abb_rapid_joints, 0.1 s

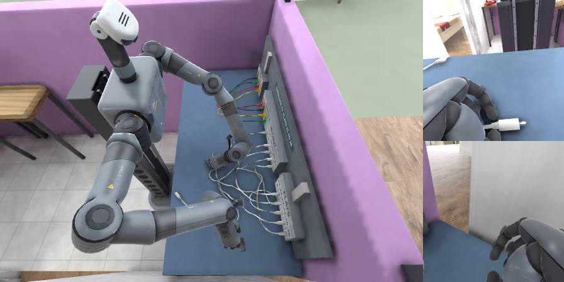R joints 90 111 -120 119 -135 55 -39, 444 -482 142, 40 11 -91, 9 -99 -8, 6, tips 17 31 108, 25 62 109, 6 44 75, -13 40 66. L joints 74 1 -112 46 -47 79 81, 345 -81 -1, -13 39 -91, 90 44 6, 6, tips 18 -30 107, 25 -62 109, 6 -44 75, -13 -40 67. Torso joints 757. Base. Camera 364 -569 984, -3 53 -85, 100 -1 -4
T_ROB_R: MoveAbsJ [90.2,110.7,-120.1,118.5,-135.3,55.1,-38.6], vmax, fine, tool0;
T_ROB_R: g_MoveTo 6.0;
T_ROB_R: Set_thumb [17.3,30.6,107.7];
T_ROB_R: Set_index [25.3,62.1,108.8];
T_ROB_R: Set_middle [5.6,44.1,74.7];
T_ROB_R: Set_ring [-13.1,39.9,66.2];
T_ROB_L: MoveAbsJ [74.4,1.1,-111.9,46.5,-47.1,79.1,81.0], vmax, fine, tool0;
T_ROB_L: g_MoveTo 6.0;
T_ROB_L: Set_thumb [17.8,-30.5,107.2];
T_ROB_L: Set_index [25.3,-62.1,108.8];
T_ROB_L: Set_middle [5.6,-43.9,74.8];
T_ROB_L: Set_ring [-13.1,-40.2,66.6];
Set_torso [756.7];
Set_base [0.0,0.0,0.0];

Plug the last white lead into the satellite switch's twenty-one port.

T_ROB_R: MoveAbsJ [90.2,110.6,-120.1,118.4,-135.2,55.0,-38.6], vmax, fine, tool0;
T_ROB_R: g_MoveTo 5.8;
T_ROB_R: Set_thumb [17.2,30.3,107.6];
T_ROB_R: Set_index [25.1,62.6,108.5];
T_ROB_R: Set_middle [5.6,43.5,74.1];
T_ROB_R: Set_ring [-13.3,39.7,66.0];
T_ROB_L: MoveAbsJ [74.1,0.8,-112.1,45.9,-47.1,79.1,80.7], vmax, fine, tool0;
T_ROB_L: g_MoveTo 6.3;
T_ROB_L: Set_thumb [16.9,-30.6,107.6];
T_ROB_L: Set_index [25.4,-62.0,108.8];
T_ROB_L: Set_middle [5.6,-43.9,74.9];
T_ROB_L: Set_ring [-13.4,-40.0,66.2];
